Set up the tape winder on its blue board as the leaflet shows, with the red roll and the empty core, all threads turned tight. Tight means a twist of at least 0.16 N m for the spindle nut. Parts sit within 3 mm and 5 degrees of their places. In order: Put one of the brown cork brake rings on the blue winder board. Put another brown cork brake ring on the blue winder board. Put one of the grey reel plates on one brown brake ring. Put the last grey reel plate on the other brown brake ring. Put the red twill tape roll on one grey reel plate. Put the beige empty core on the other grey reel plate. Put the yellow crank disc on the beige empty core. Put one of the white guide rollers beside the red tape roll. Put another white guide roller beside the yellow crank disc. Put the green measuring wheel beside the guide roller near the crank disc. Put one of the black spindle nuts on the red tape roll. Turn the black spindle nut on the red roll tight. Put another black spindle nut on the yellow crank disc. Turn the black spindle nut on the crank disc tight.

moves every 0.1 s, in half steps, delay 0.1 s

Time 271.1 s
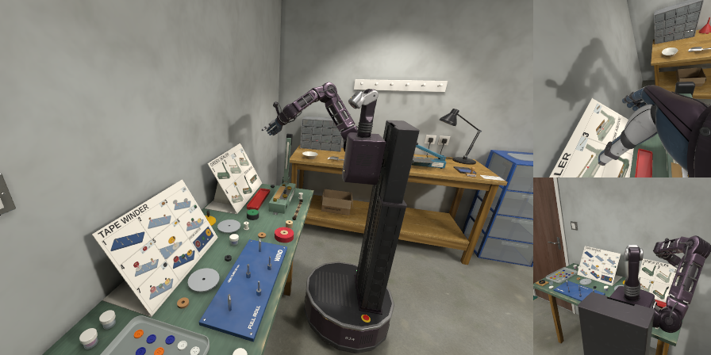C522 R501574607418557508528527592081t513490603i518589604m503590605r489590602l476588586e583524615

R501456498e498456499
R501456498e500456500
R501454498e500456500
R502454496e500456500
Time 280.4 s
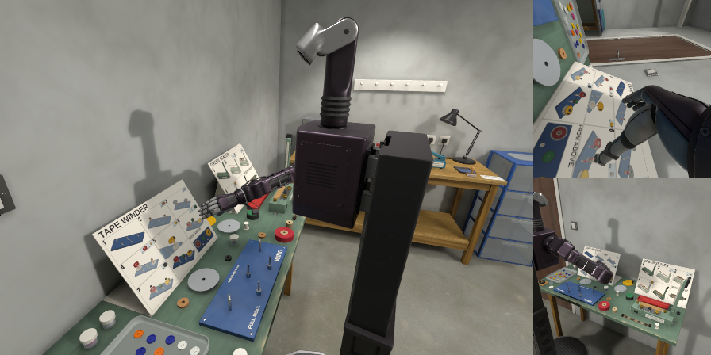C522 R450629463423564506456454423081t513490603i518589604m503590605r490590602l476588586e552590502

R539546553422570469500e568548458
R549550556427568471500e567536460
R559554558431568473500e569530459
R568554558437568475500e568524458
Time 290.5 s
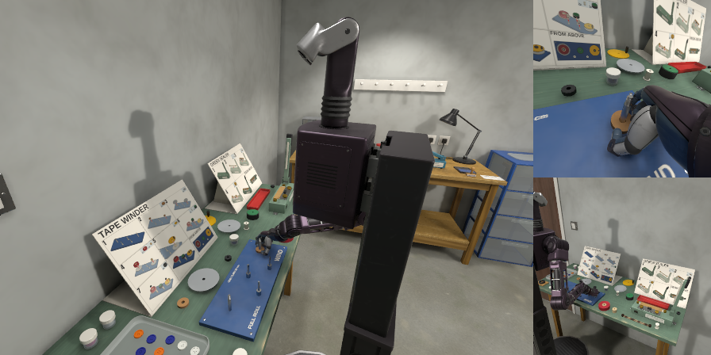C522 R496668462457588477453500588019t514517591i514561592m505538555r491535549l481534544e592614451

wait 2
Rt500501500i501497499
Ri500499500
Rt500499500i500501500
Rt499497500i499503500
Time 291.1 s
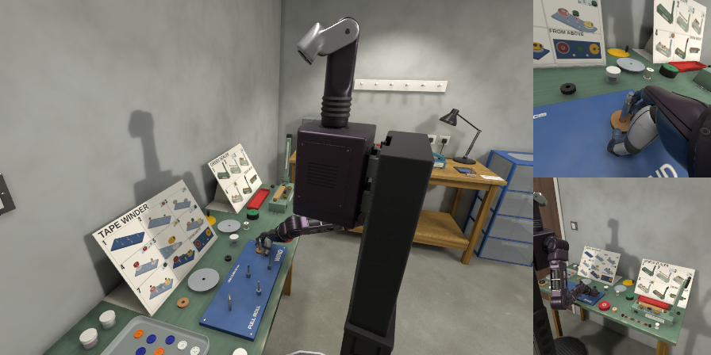C522 R496669462457588477453500588019t514517591i514561591m505538555r491535549l481534544e591615451

Rt499495500i499505500
Rt499492500i499508500m500499503r500500502l501499502
Rt499492500i499508500m500500505l501499503
Rt498494500i499507500m500499506
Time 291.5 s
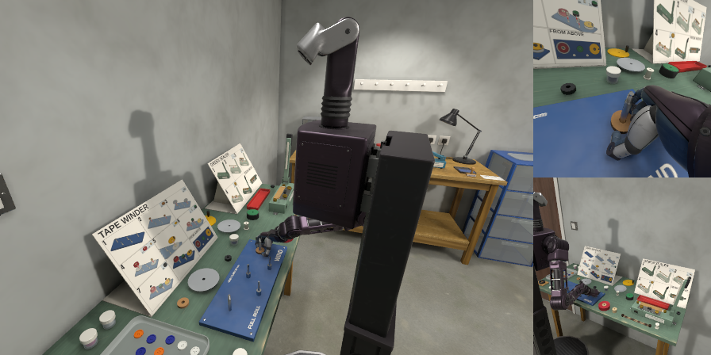C522 R496669462457588477453500588026t514512591i513565591m505537556r491535550l482534545e591615451

R498500499500498500500r500500502l500500503
R498490499500496500500t499499500i500501500m500500503r500498504l500499503
R498474499500494500500t500505499i501495499m500500501
R498452499500488500500t501509499i501491499m500500498r500499500l500500499e511482543
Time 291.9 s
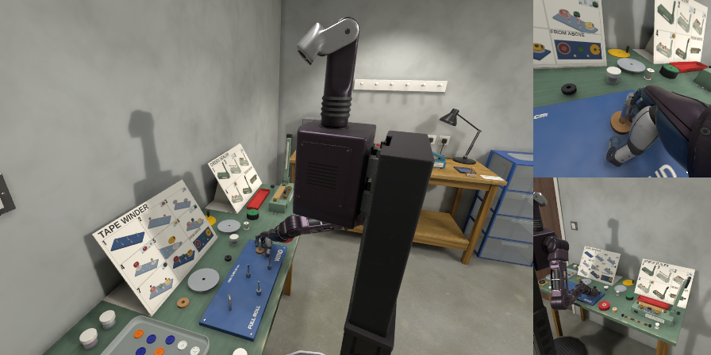C522 R496668462458588477452500588034t512507591i512572591m505536562r491535553l482533548e592614452

R498434499500484500500t501510499i501490499r500500497l501500498e512476560
R494414499500478500500t500498500i500502501m500500501r500500501l500500501e506468578
R490402493500472500500i499505501r500500502e497464587
R476408480500464500500r500500502
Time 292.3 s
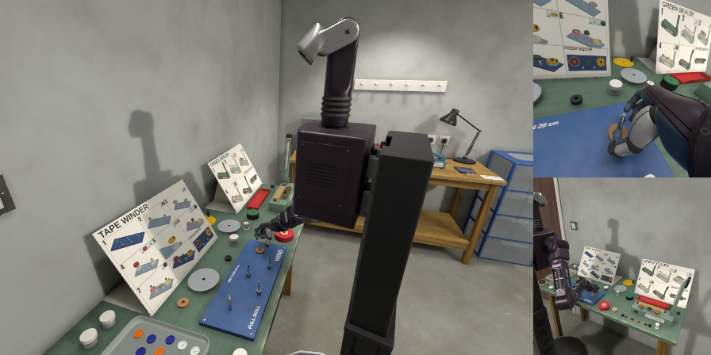C522 R496656462460587473444500583022t513515590i514563591m505536560r492534553l482533548e594610462

R461430465500462500500r500500501
R442462449500460500500
R429492439500460500500
R422516431500460500500
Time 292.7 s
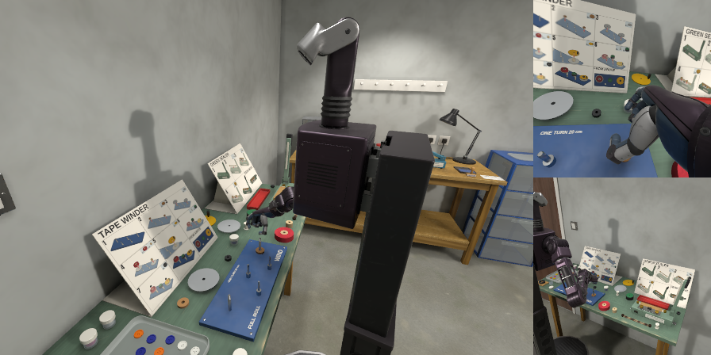C522 R489642455468588464425500566030t513510591i513569591m505537563r492533555l482532550e586608475

R417528427500462500500
R416534424500464500500
R416534424498464499500
R417536422498464499500
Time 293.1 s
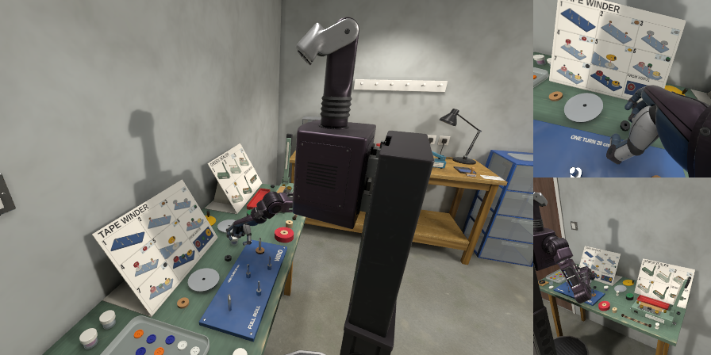C522 R474646442479588457410500545030t513510591i513569591m505537563r492533555l482532550e567614475

R418534425499464502500
R416534424499464502500
R416534424500464500500e388492481
R415536421500464500500
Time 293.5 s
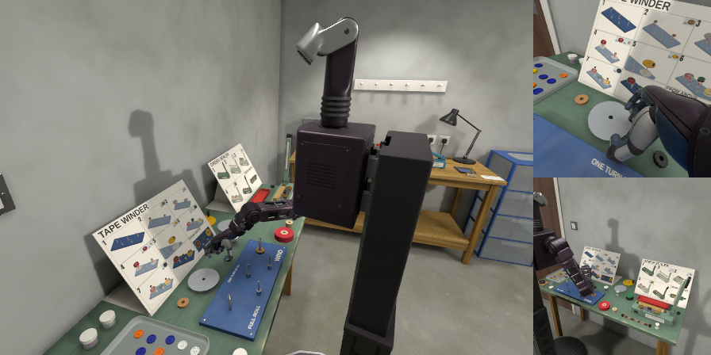C522 R458653427490588453402500521030t513510591i513569591m505537563r492533555l482532550e547617471

R418534425500464500500
R426530431499468502500
R436524442499474502500
R452518456500480500500
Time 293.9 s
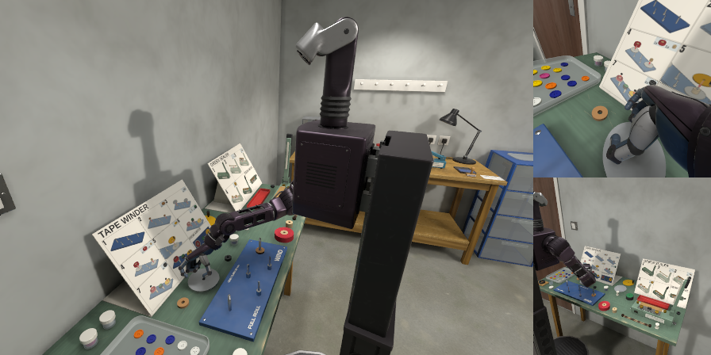C522 R443660412502588452400500496030t513510591i513569591m505537563r492533555l482532550e525613465

R466512469502486501500
R482508481
hold
hold
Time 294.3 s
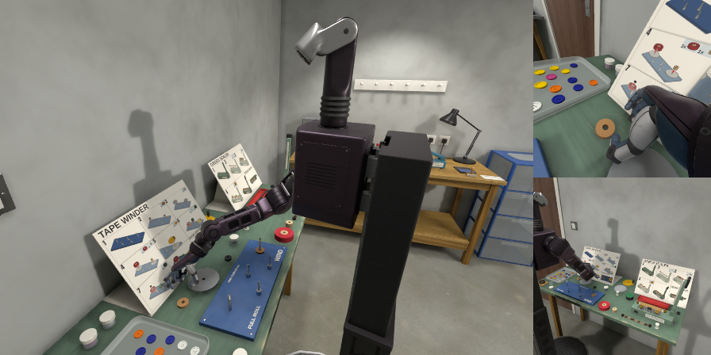C522 R436662406507588453401500486030t513510591i513569591m505537563r492533555l482532550e514609459

hold
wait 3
R503500497
hold
hold
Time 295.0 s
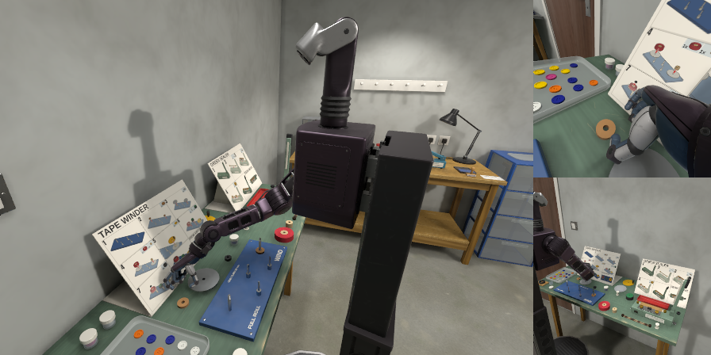C522 R436663406507588453401500486030t513510591i513569591m505537563r492533555l482532550e514609459

hold
R502516490498500499500
R505532480
R506544472
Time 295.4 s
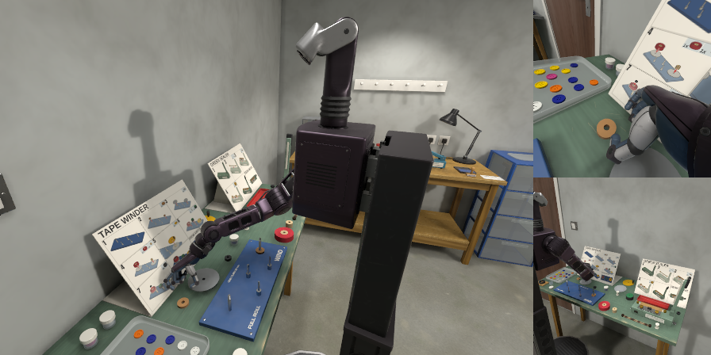C522 R436663405507588452401500486030t513510591i513569591m505537563r492533555l482532550e514610458

R505542474
R505534480
R502524486
R502514492
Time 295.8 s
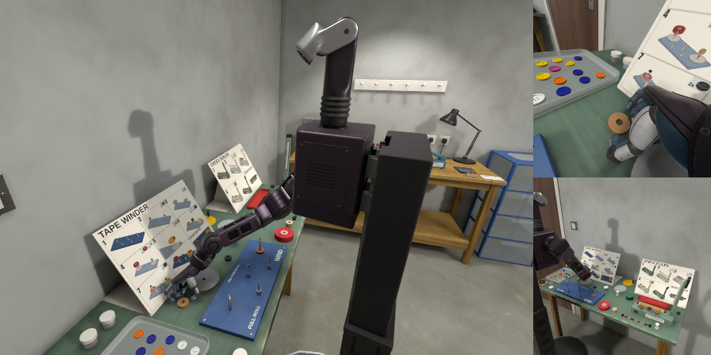C522 R437671400507587452401500486030t513510591i513569591m505537563r492533555l482532550e513611452

hold
hold
Rt500503500i500495500
Rt500505500
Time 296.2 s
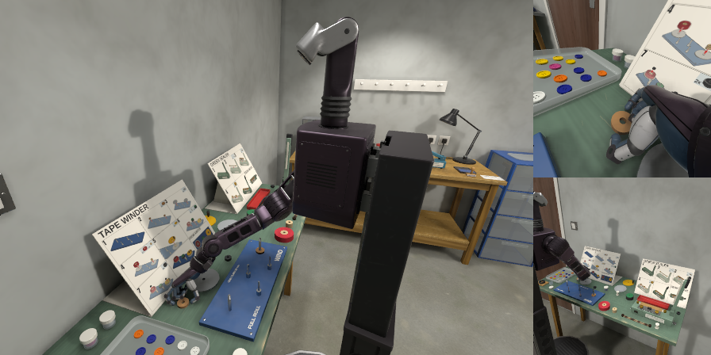C522 R437673400507587452401500486030t513510591i513569591m505537563r492533555l482532550e513611451

hold
Rt500505500i501495500
Ri501495500
Rt500503500
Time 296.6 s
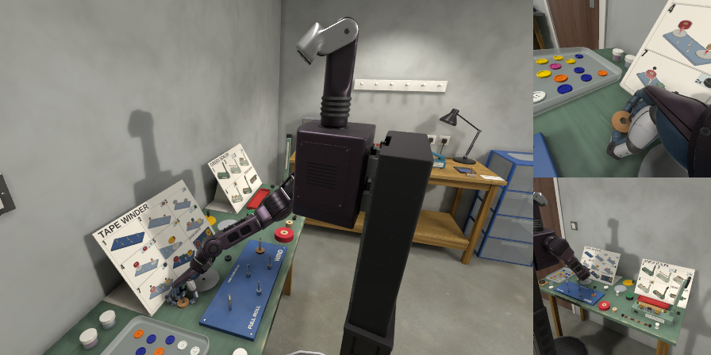C522 R437673399507587452401500486022t514515591i514562591m505537563r492533555l482532550e513611451

Rt500501500
Rt499500500m500500499
Rt499503499i500495498m500500497r500500498l501501498
Rt500506499i501493498
R500500500m500500497r500500497
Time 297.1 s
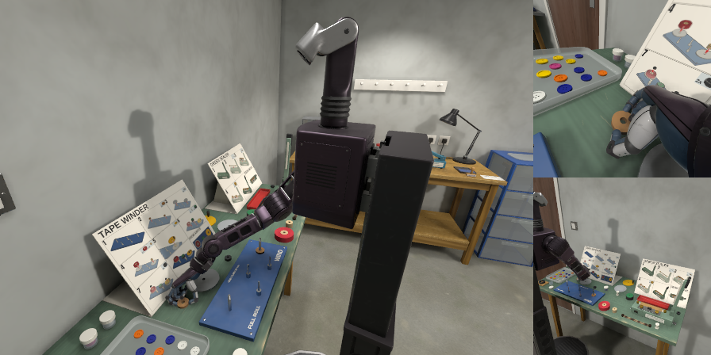C522 R437673399507587452401500486020t514515590i514560591m505537561r492533555l482533550e513611451

R500490500t500508498i501492498m500500497l501500498
R501476498t499506499r500500498
R508458497t499504499i500495499m500500497r500500498l500500498
R517444497t499502499r500500498l500500498
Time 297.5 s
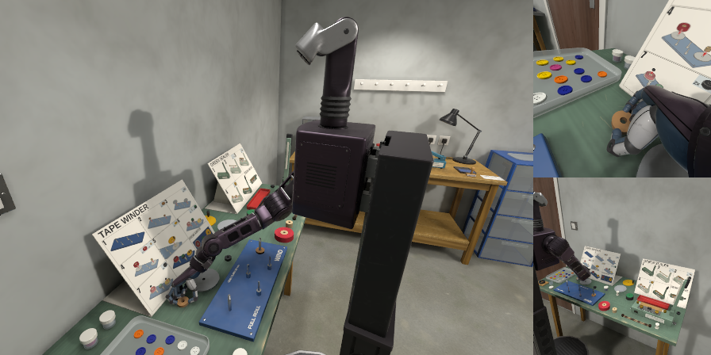C522 R437671399507587452401500486019t514517591i514560591m505537558r492533552l483533547e514611452

R539436492t500503499i501495499m500500498r500500498
R564438485t500504499i501494498m500501498r500501498l500501498
R585450482i501493498
R598466479t500505498m500501498r500501498
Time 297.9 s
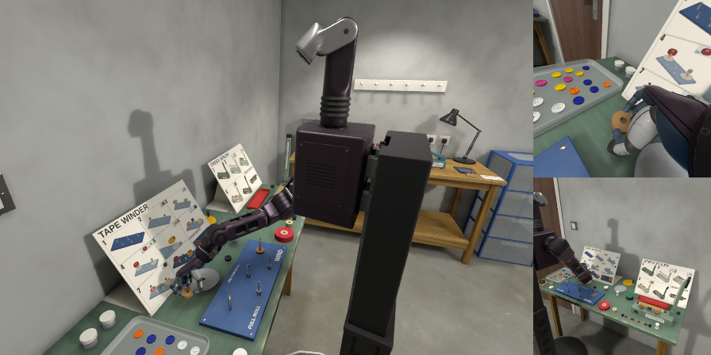C522 R444659398507587452401500486019t514517591i514560592m505537555r492534550l482534545e521614458

R603474477t500506498i501492497l500501499e577522520
R602478479t500507498i501491497r500501499
R591480480r500501499
R576486482l500500499
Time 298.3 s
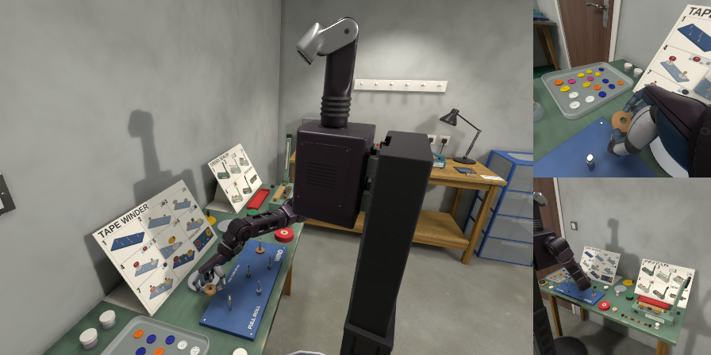C522 R463653394506588452401500486019t514517591i514560592m505538553r492535548l482535544e536619461

R555496486r500501499
R534506489
R516508494t500504498i501493498
R505506498t500502499i501495499
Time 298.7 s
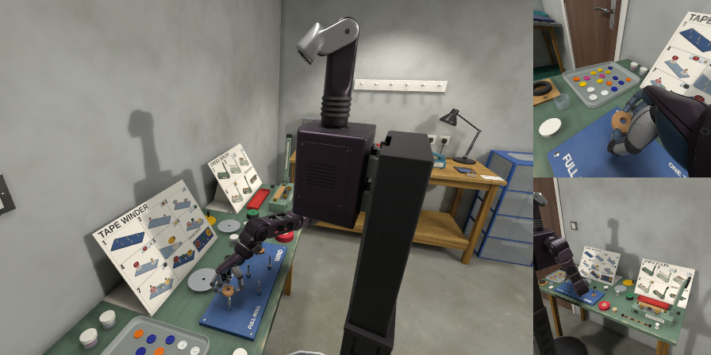C522 R476652392507587452401500486019t514517591i514560592m505538553r492536547l482535543e546621461

Rm500500501r500500501l501500501
Rm500499502
Rr500500502l500499502
hold
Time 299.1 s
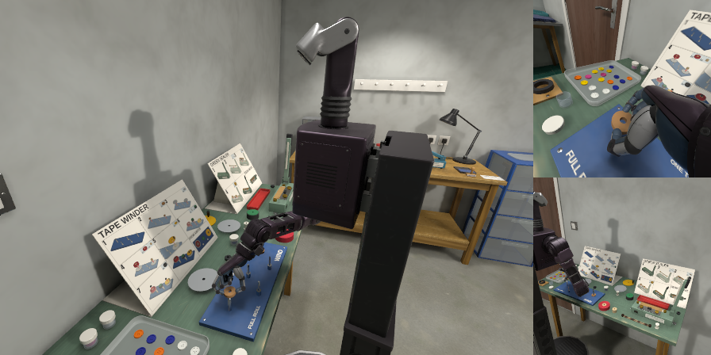C522 R476652392507587452401500486019t514517591i514560592m505537555r492536548l482535544e546621461

hold
R498500499
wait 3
R496504498
R496508498
R497510497
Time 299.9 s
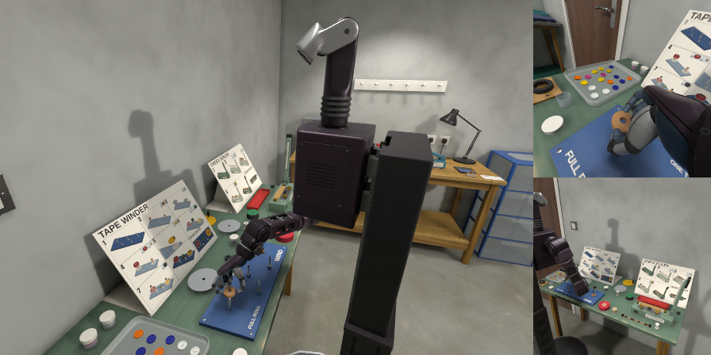C522 R476652392507587452401500486019t514517591i514560592m505537555r492536549l482534545e546620461

R497512497
R499512497
R500512500
R500512500
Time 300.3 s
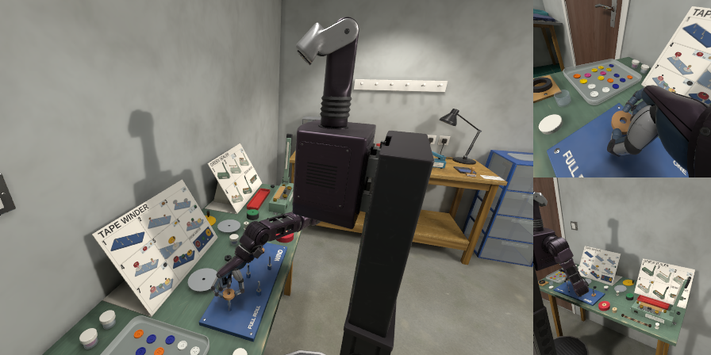C522 R475655391507587452401500486019t514517591i514560592m505537555r492536549l482534545e546621461

hold
hold
hold
R499510497
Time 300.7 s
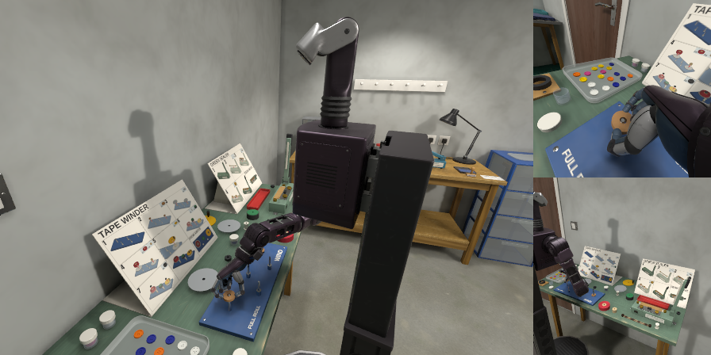C522 R476656392507587452401500486019t514517591i514560592m505537555r492536549l482534545e546621461

R499522497
R501536498
R500544500
R500546500
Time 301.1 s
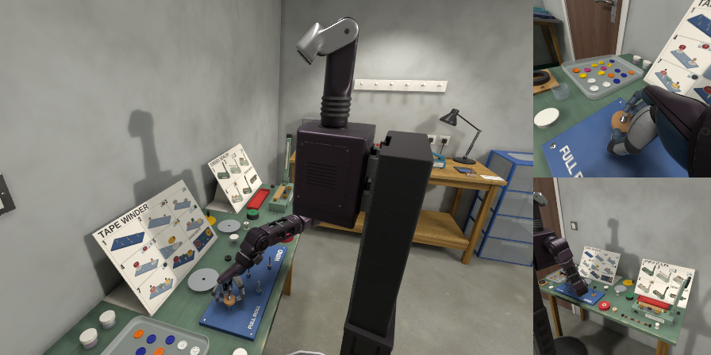C522 R476661392507587452401500486019t514517591i514560592m505537555r492536549l482534545e547621460

R499542497
R499532497
R499520497
hold
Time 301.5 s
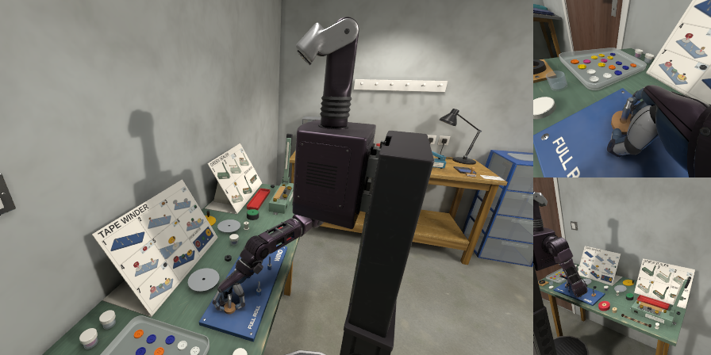C522 R476669391507587452401500486019t514517591i514560592m505537555r492536549l482534545e547621459

R500502500
R500502500t500503499i501494498
Rt499502499i500495498
Rt499503499i500494498
Rt499502499i500497499
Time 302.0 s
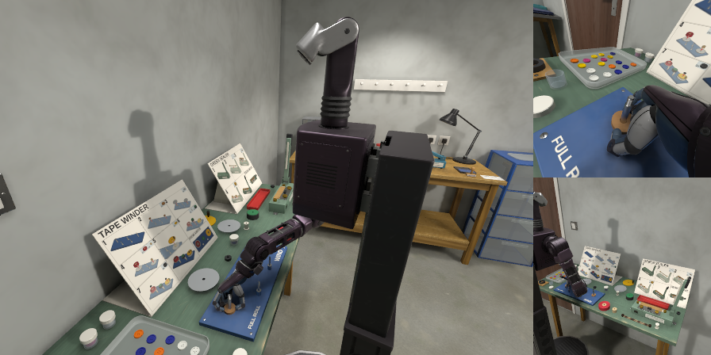C522 R476669391507587452401500486019t514517591i514560591m505537555r492536549l482534545e547621458

Rt500500501i501500500
Rt500498500i500502500
Rt499495500i500504500
Rt499492500i499508500m500500502r500500501l500500501
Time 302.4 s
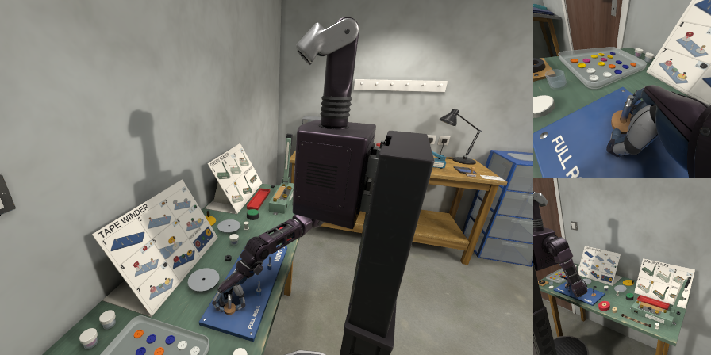C522 R476669392507587452401500486021t515516591i514562591m505537555r492536549l482534545e547621458

Rt498492500i498509500m500500504r500500502l501499503
Rt497493500i498508500m500500505r500498505
Ri499506500m500500505l501499503
R499498502502500501500
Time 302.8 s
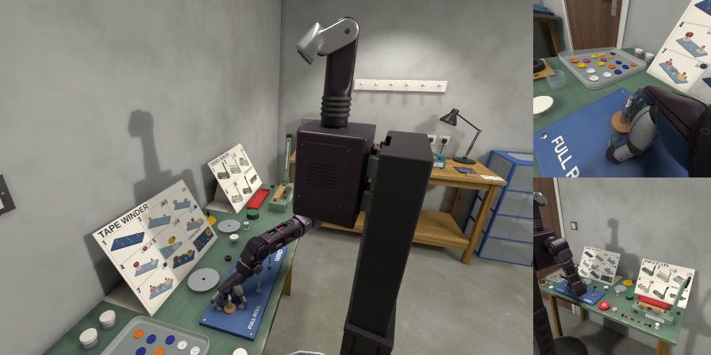C522 R476669392507587452401500486032t514508591i513570591m505537559r492535553l482533547e547621458

R498488508504498502500t499502500i500497500r500500502l500500502
R494472517507494503500t500507499i501492499m500500499r499500500l500501500
R490456526511492505500t501510499i501489498m500500497r500500498l500500498
R478450538517488506500t501508499
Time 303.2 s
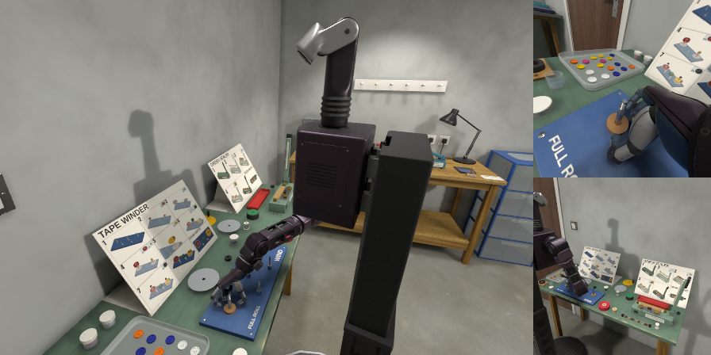C522 R475665394507589455401499484028t512512591i513567591m505537561r492534554l482533549e547621460

R463450551523484508500t500497500i499504501m500500502r500500502l500500501
R450464561526480510500r500500502e438466553
R441482561528478511500e434462547
R435496560531480510500r500500501l500500501
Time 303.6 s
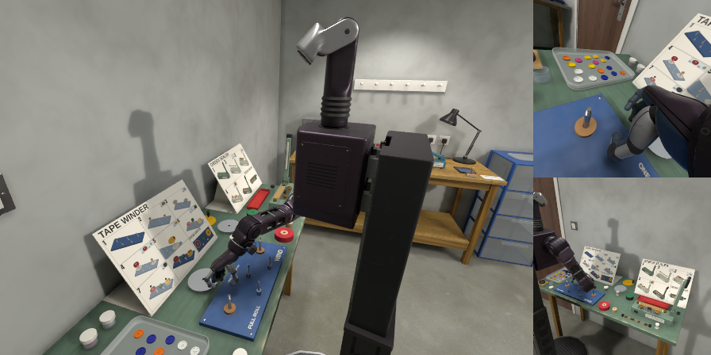C522 R468657405506595470404497472028t513512591i513568591m505537562r492534555l482533549e539616469

R432504557531480510500
R436506552528480511500
R443506547524482509500
R456504537519486507500
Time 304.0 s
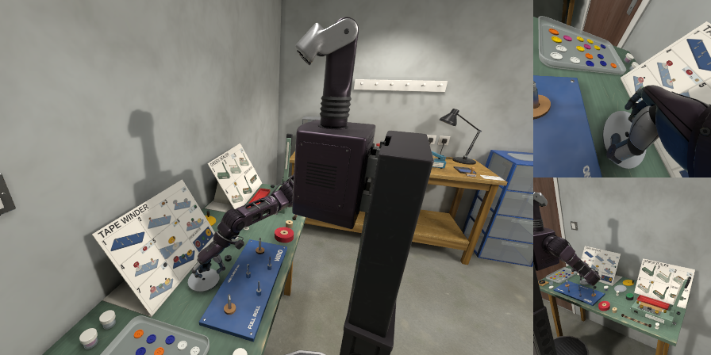C522 R455658417501600490409497459030t513510591i513569591m505537562r492534556l482533550e527609474

R468502527515490507500
R479502517509494504500
hold
hold
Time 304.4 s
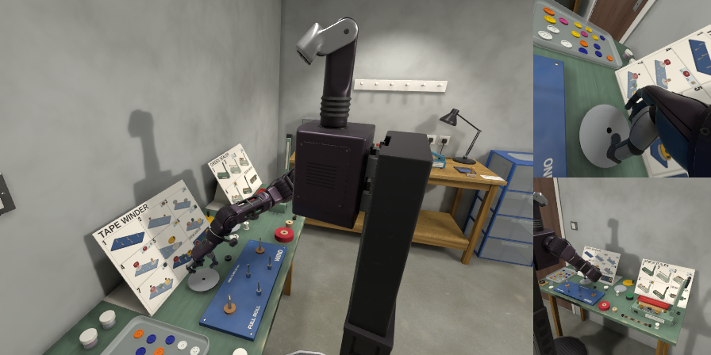C522 R449659423499600499412498453030t513510591i513569591m505537562r492534556l482533550e522606476

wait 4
R503500497
hold
hold
hold
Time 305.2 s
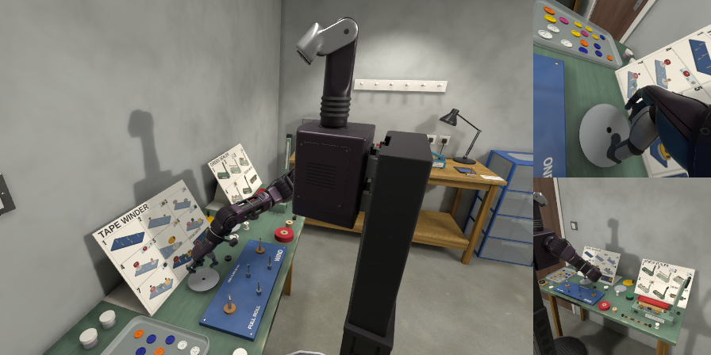C522 R449659423499600499412498453030t513510591i513569591m505537562r492534556l482533550e522606476

hold
Rt501496503i500505502m500501504r500500501
Rt501486509i501519505m499509520r500499510l501499505
Rt501474508i502532501m498539534r497520535l500504524
Rt500467499i504531497m498566525r495558538l495533538
Rt499472491i504520495m499564507r497573520l492568519
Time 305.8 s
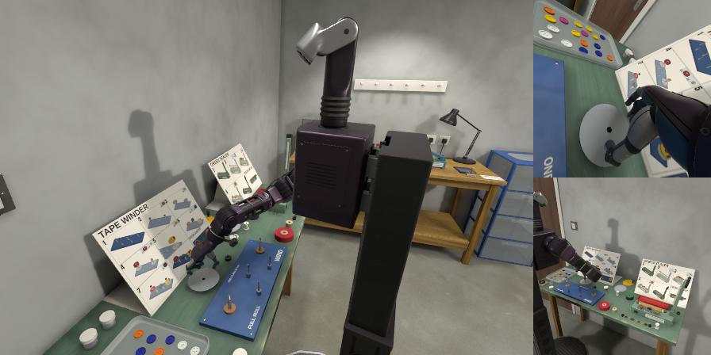C522 R449659423499600499412498453057t514497599i513588596m504546584r491534570l482531558e522606476

Rr499554500l493564498
Ri502505498r502523493l496538485
Rt500498497i501503498r502510494l500511491
R499502497t500502501i500498502m500497503r501502500l500503497
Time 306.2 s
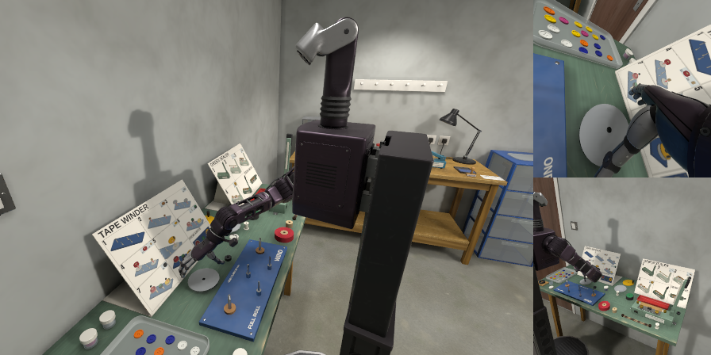C522 R449659423499600499412498453081t513469590i517608591m503609591r488604592l475599576e522606476

R499518497t500502500i500499501m501500500
R499536497t500504503i500497502m500499501
R499548497t500502502i501500500
R499550497t500503502i500498501m500498501
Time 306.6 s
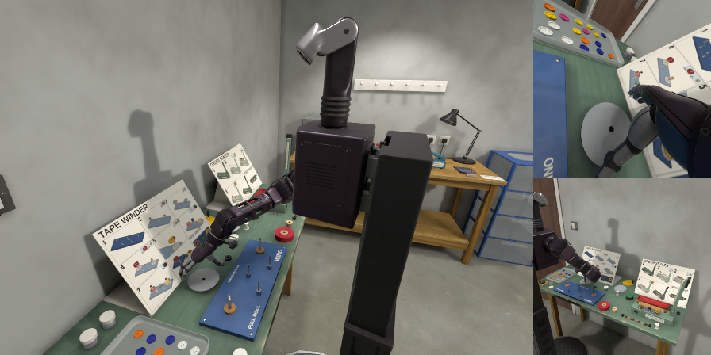C522 R449662423499600499412498453081t513471591i518608592m503609592r489606591l476600576e522607475

R500540496t500500501i500499501m500497502
R501528498t500501501m500499501
R501514498t500504503i500498502m500499501
Rt499500500i500499500
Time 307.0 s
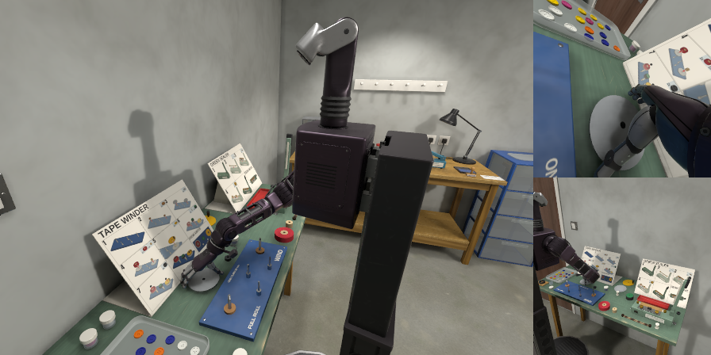C522 R449670423499600499412499453081t513473593i518606593m503607594r489606592l476600576e522609471

Rt500499499
Ri500501500
Ri500501500
Rt500504503i500497503m500496504r500495504l501497503
Rt500504503i500495504
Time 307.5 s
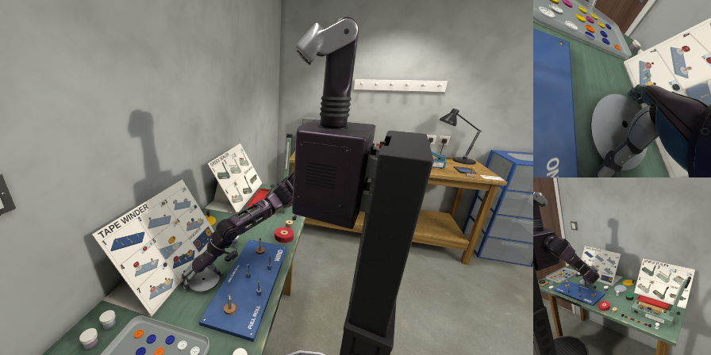C522 R449671422499600499412498453081t513473593i518606593m503606594r489606592l475600575e522609471

Ri500495504m500495504r500495504
Rt500502501m500496502
Rt500502501i500498501
Rt500499500i500498501
Rt500503502i500496502m500498501
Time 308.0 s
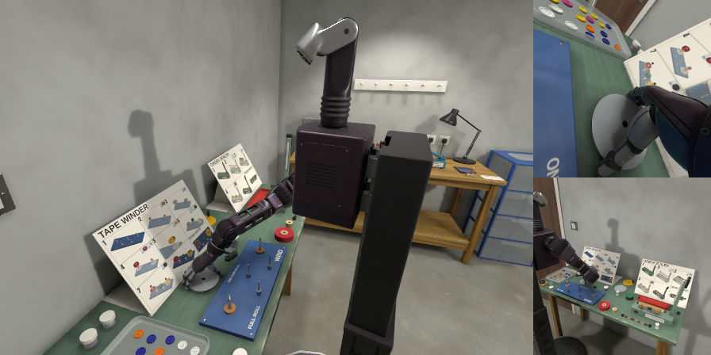C522 R449671422499600499412498453081t513478596i518600598m503600599r489600596l476597579e522609471

Rt500501501i500500499m500500501
Ri500501499m500501500
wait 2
Rt500505502i500497502m500494503r500494503l500495504
Rt500505503
Ri500497502m500495503r500495503l500496503
Rt500499500i500501500m500501500r500499501l500495503
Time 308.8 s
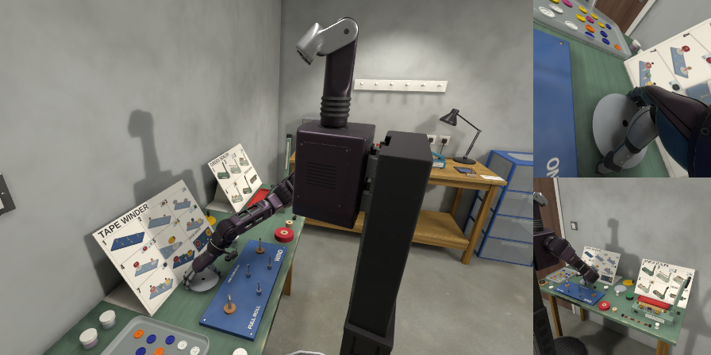C522 R449671422499600499412498453081t513481598i518598599m503597601r489596598l477592583e522609471

Rt500504501i500499500m500500499l499500500
Rt500509503i500496502m500498500r500499500
Rt500512504i500494502m500496501r500498501
Rt500509503
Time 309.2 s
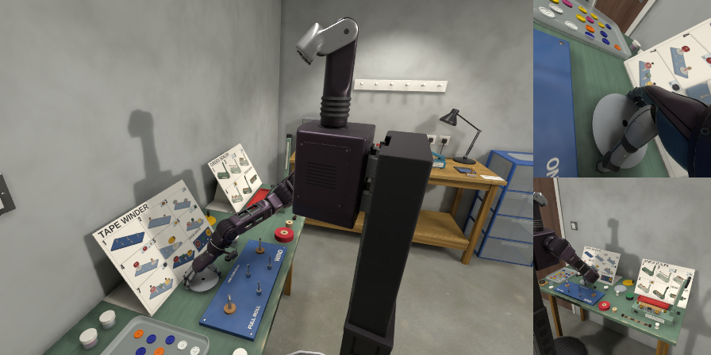C522 R449671422499600499412498453081t513483599i518598599m503596601r489596599l476589585e522609471

R499494497t499511503i499492503m500494502l500499500
R499482497t499510503r501496501
R503464495
R509446491m501494502
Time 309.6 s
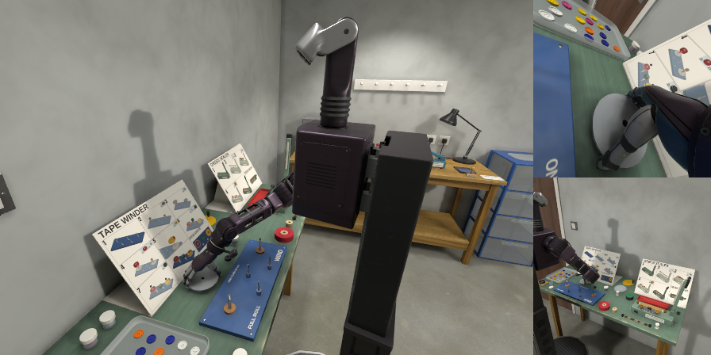C522 R449669422499600499412498453081t514484600i518597599m503596602r489596599l477586587e522609472

R522434475e505492518
R539430454t498510503r501498501l499503498
R557436434
R569450422500500500500
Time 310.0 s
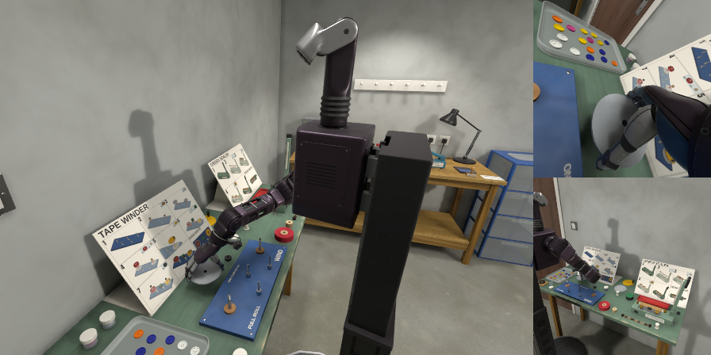C522 R454656416498600499412498453081t514484600i518597599m503596602r489596599l477586587e523608474

R575460413
R576466412
R569472417t497509502r501496501
R559480428
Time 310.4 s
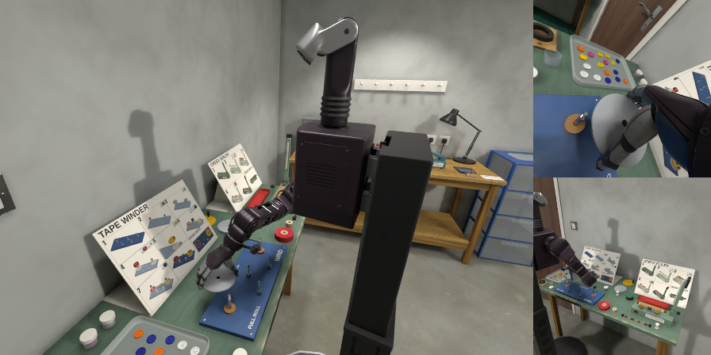C522 R469648400498600499412498453081t513484600i518597599m503596602r490596599l477586587e528613468

R544498448e511516467
R524518471e510510483
R510524487e510506493
Re505504498
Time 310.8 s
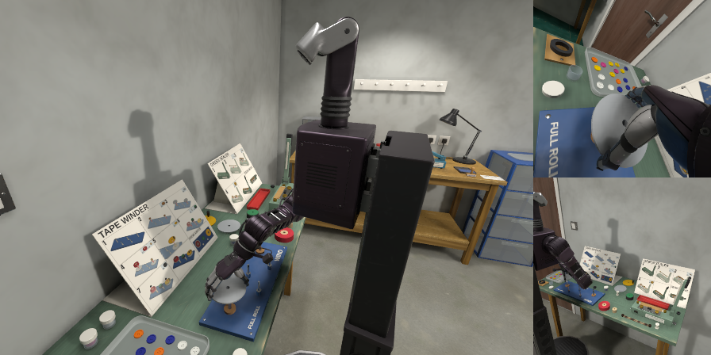C522 R476648391498600499412498453081t513485600i518597599m503596602r490596599l477586587e530617461

R501506498
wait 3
Rt498507502i499492503r500497501
R498498499
R497498501
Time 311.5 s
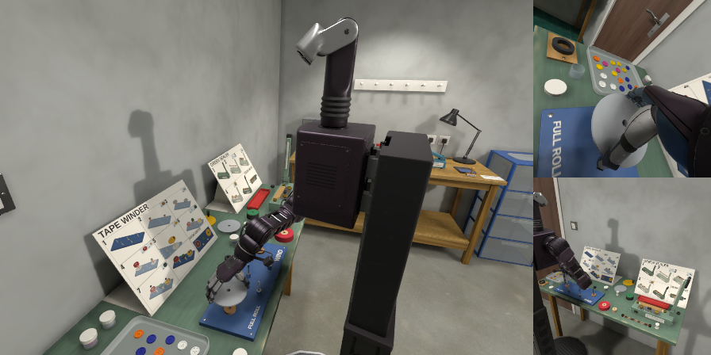C522 R477650391498600499412498453081t513484600i518597599m503596602r489596599l477587586e531617460

hold
hold
hold
R501504498
R502508501
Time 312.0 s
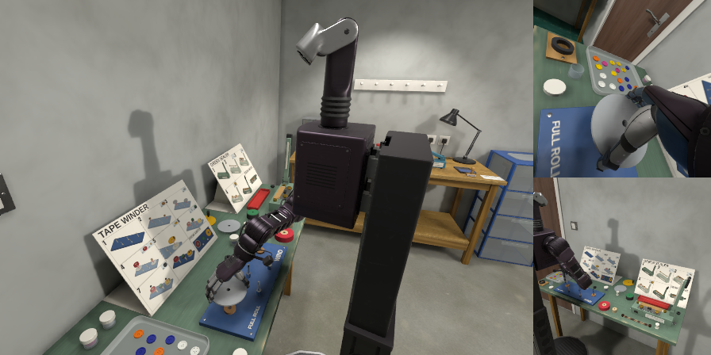C522 R476650391498600499412498453081t513484600i518597599m503596602r489596599l476587586e531617461

R502510501
R502512501
R501512498
R501514498
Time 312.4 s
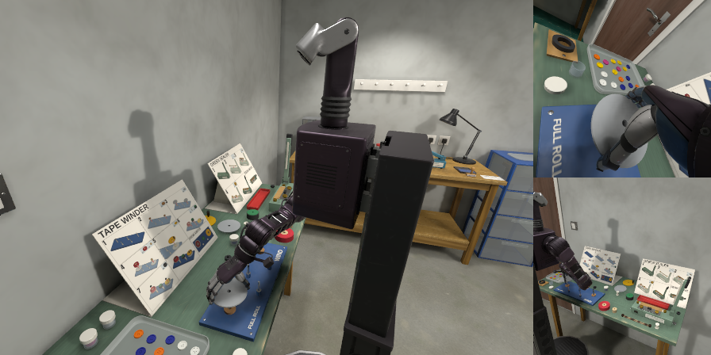C522 R477652391498600499412498453081t513484600i518597599m503596602r489596599l476587586e532618461

R501512498
R500508500
hold
hold
